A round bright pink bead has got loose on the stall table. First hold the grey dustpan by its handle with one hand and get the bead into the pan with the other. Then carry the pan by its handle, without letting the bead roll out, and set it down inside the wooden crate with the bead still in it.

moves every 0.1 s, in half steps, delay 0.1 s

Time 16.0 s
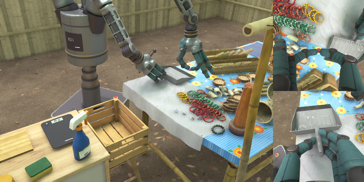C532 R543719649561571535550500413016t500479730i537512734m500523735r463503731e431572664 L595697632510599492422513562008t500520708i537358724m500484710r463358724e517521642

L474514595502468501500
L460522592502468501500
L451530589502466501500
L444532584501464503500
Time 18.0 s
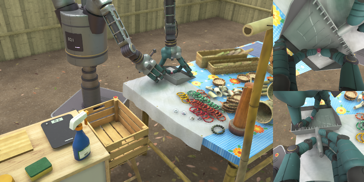C532 R543719649562571535550500413016t500479730i537512734m500523734r463503730e431572664 L571729677512599500401512505015t500524708i537358724m500480710r463358724e535535655

Li500490492r500490492
Li500490492r500490492
Li500489491r500489491
hold
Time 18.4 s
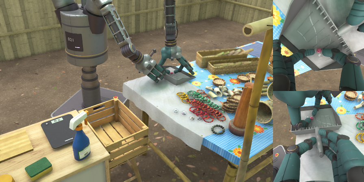C532 R543719649562571535550500413016t500479730i537512734m500523734r463503730e431572664 L571729677512599500401512505027t500529707i537345714m500473710r463345714e535535655

hold
Li500498498r500498498
hold
L497498503
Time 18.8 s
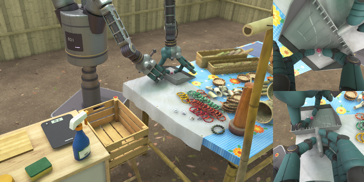C532 R543719649562571535550500413016t500479730i537512734m500523734r463503730e431572664 L571729677512599500401512505028t500530708i537337708m500473710r463337708e535535655

Li500497497r500497497
hold
L499498502
hold
Rt500508498i500493497m500489496r500499500 L497494501t500503500m500497500
Rt500499500i500500501m500499500r500499500 L497490503
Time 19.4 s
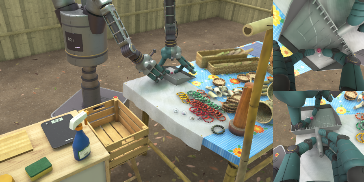C532 R543719649562571535550500413016t500479730i537512734m500523734r463503730e431572664 L571729677512599500401512505028t500530708i537338709m500473710r463338709e536536655

Ri500501500m500501500r500501500 L497480503t500505500m500495500
Rt500499500i500502500m500501500r500502500 L497472503t500509502m500491503
Rt500498500i500503500m500502500r500503500 L497460501t500511510m500486514e497468522
Rt500497500i500504500m500502500r500503500 L497450503500498500500t500516523m500483523
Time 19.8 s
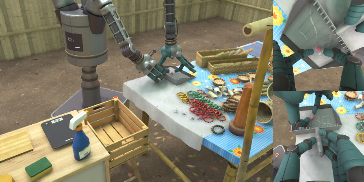C532 R543719649561571535550500413020t500477731i537512735m500525735r463504731e431572664 L572726677512599499401512505039t500535708i537338709m500468711r463338709e535532656

R497492503t500490500i500513500m500508499r500517501 L497444503500496500500t500516521m500485519
R496486501t500485501i500519500m500513500r500522502 L494446504500494500500m500492509
R490476499t500481501i500520500m500516500r500522503 L494450504501490498500t500507505
R485466495t500480501i500521500m500517500r500524502 L495456502504486495500
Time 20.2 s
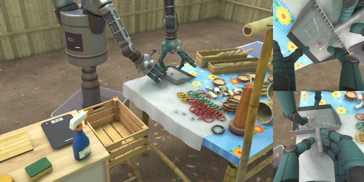C532 R543718649561571535550500413036t500468731i537524734m500532735r463519732e431571664 L572715677513599500401513503078t500554732i537338709m500448734r463338709e532521662

R480454491t500485500i500517500m500513499r500522501 L493464502504480493500t500499498
R471446486t500492500i500511500m500507500r500516501 L492472499506474494500
R461442478t500498500m500501500 L493474502506472494500
R448444472e478458490 L497474501507470492500
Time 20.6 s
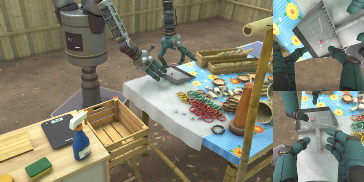C532 R539709647562571534549499413072t500449732i537546735m500549734r463545734e427562662 L571707677517598505402517488080t500556732i537338709m500448734r463338709e526513661

R437448462e473464487 L495476502506468494500
R427454454m500499500e464470481 L498476499506468496500
R419460451e461476478 L501476503506468496500
R417462451e459480478 L499476502503468497500
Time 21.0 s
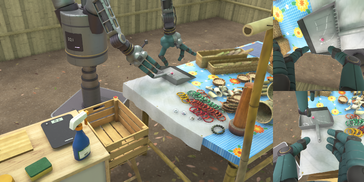C532 R526699639562571534549499413071t500449732i537548735m500549735r463547735e419550658 L571702677519597514409523466080t500555732i537338709m500448734r463338709e522509660

R423466453e463486479 L497476501500470500500
R435474461e472494484 L497480503499474502500
R454480474e482500490 L499484504499478502500
R467486480e491502495 L499490502497484501500
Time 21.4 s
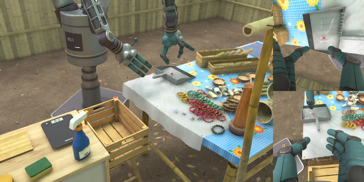C532 R510692629562571534549499413071t500449732i537548735m500548735r463548735e409544654 L571697677516596521419525446080t500555732i537338709m500448734r463338709e523506667

R480490489 L499492502498492499500
R492494497
hold
L499498502
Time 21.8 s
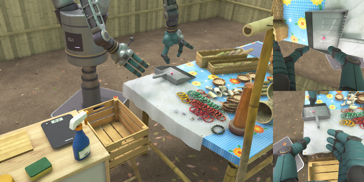C532 R505690625562571535550500413071t500449732i537548735m500548735r463548735e407543653 L571696677515597521424525440080t500555732i537338709m500448734r463338709e523505669

hold
hold
Li500497497m500499500r500497497
Lt500510503i500503502m500490503r500503502
Lt500529506i500515511m500470505r500515511
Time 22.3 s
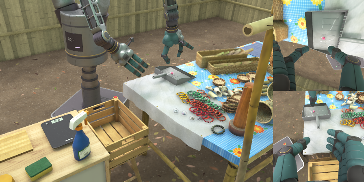C532 R505690625561571535550500413071t500449732i537548735m500548735r463548735e407543653 L571696677515597521424525440080t500555732i537338709m500447734r463338709e523505669

Lt500545504i500525517m500458503r500525517
Lt500552498i500529516m500449497r500529516
Lt500535496i500518508r500518508
Lt500519496m500480496
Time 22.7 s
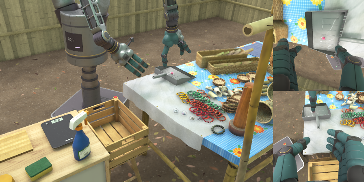C532 R505690625561571535550500413071t500449732i537548735m500548735r463548735e407543653 L571696677515597521424525440166t500597737i537368731m500403739r463368731e523505669

Lt500510497i500507501m500494498r500507501
Lt500509497
Lt500503498i500505501r500505501
R492494499500502500500 Lt500492499i500507500m500506500r500507500
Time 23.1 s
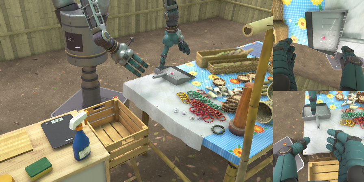C532 R506690625561571535550500413071t500449732i537548735m500548735r463548735e407543653 L571696677515597521424525440202t500618733i537382734m500384735r463382734e523505669

R480494495500506500500 L497496501500498500500t500488500i500512500m500511500r500512500
R462490487500510500500 L494496498499494502500t500490500i500511500m500512500r500511500
R441486480500516500500 L491496495497490501500t500492500i500511500m500511500r500511500
R417482470500522500500 L488496492497482501500t500493500i500511500m500511500r500511500
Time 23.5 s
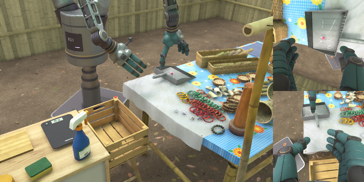C532 R502690624563571532546500411071t500449732i537548735m500548735r463548735e404541652 L571696676514597521425524439186t500608732i537395735m500395735r463395735e523505669

R400482464500528500500e429460484 L484496486496476501500i500511500m500511500r500511500
R388480457502530501500 L481496481496470501500t500494500i500511500m500511500r500511500
R382478456501532503500 L480498478495466502500t500493499i500511500m500511500r500511500
R380478455501532503500 L476500477494462504500t500492499i500511500m500511500r500511500
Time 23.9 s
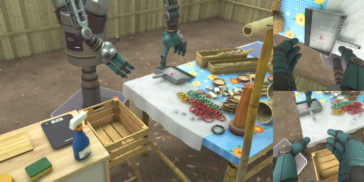C532 R482687615568571519527499404071t500449732i537548735m500548735r463548735e387530649 L568696673509597521437522426165t500601733i537408735m500408735r463408735e524505670

R382478456501532503500e418466498 L477500480492462506500t500491499i500511500m500511500r500511500
R382478456502532501500e425470502 L478500478492462506500t500491500i500511500m500511500r500511500
R384478456502532501500e427472505 L480502478492462506500t500490500i500511500m500512500r500511500
R382480456501532503500e426474506 L477504480491460508500t500490500i500512500m500512500r500512500
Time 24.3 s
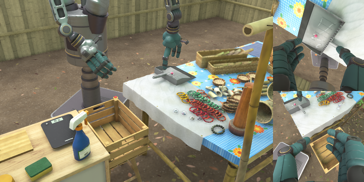C532 R456682605570571501501500400071t500449732i537548735m500548735r463548735e365521648 L562696667500598519460517410141t500591732i537422735m500422735r463422735e526506672

R383480454501532503500 L477504480490460509500t500489500i500512500m500512500r500512500
R384478456501532503500 L479504480489460509500t500489500i500512500m500512500r500512500
R384478456501532503500 L477506480489458509500t500489500i500512500m500512500r500512500e526516530
R384478456502532501500 L477508481489458509500t500489500i500512500m500512500r500512500e527518532
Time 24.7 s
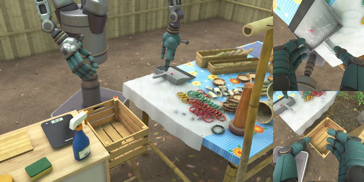C532 R431679594567572484476500403071t500449732i537548735m500548735r463548735e347515651 L557698662490599512489511401114t500579732i537437735m500437735r463437735e529508675

R383480454501532503500 L477510481490458509500t500490500i500512500m500512500r500512500e527520532
R385480454501532503500 L477512480489458509500t500488500i500512500m500512500r500512500e526522534
R386478455499534502500 L477512481488458511500t500488500i500512500m500512500r500512500
R386478455499534502500 L476512483488458511500t500488500i500513500m500513500r500513500
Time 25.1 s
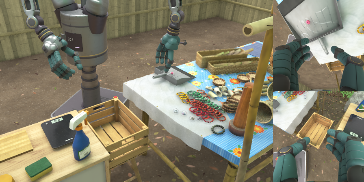C532 R405675583561573469453501411071t500449732i537548735m500548735r463548735e334510656 L552700656482598501521505402087t500567732i537451735m500452735r463451735e533511681

R390478456499532502500 L478512484488458511500t500488500i500511500m500511500r500511500
R405480461499528502500 L480512485490464509500t500488500i500506500m500506500r500506500
R420484468499524502500 L483510488491470508500t500488500i500503500m500503500r500503500
R442488478499518502500 L486506491494478506500t500487500
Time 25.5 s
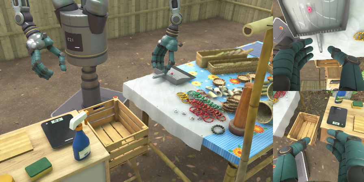C532 R382671573551574456434501425071t500449732i537548735m500548735r463548735e325506660 L547703651476596488549502413060t500553732i537465735m500465735r463465735e538514688

R463490485499512502500 L491502497495486502500t500487500i500501500r500501500
R479492493 L494500500496492501500t500497499i500503499m500502499r500503499
Lt500491497i500506498m500506498r500506498
Lt500498500i500501500m500501500r500501500
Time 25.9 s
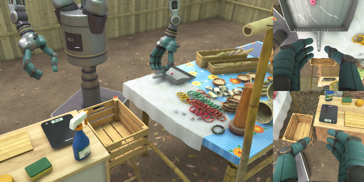C532 R373669569546574452427501431071t500449732i537548735m500548735r463548735e323505662 L545705649475595482560500420045t500540732i537466735m500466735r463466735e540516692

Lt500491499i500502500m500503500r500502500
Lt500501501i500497501m500497501r500497501
Lt500501501
hold
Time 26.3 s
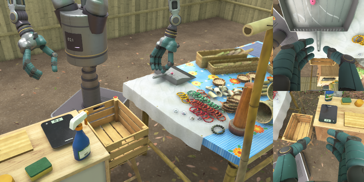C532 R373669569546574451427500431071t500449732i537548735m500548735r463548735e323505662 L545705649475595481560500420037t500534731i537469734m500469734r463469734e540516692

hold
R501498503
hold
hold
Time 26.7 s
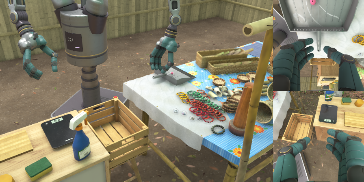C532 R373670569546574452427500431071t500449732i537548735m500548735r463548735e323505662 L545705649475595481560500420042t500536732i537467735m500467734r463467734e540516692

hold
L497502501t500496500i500503500m500503500r500503500
L498510499t500497499i500501500m500501500r500501500
L498520499t500489497i500505499m500505499r500505499
L498526499500498500500t500498500i500501500m500501500r500501500
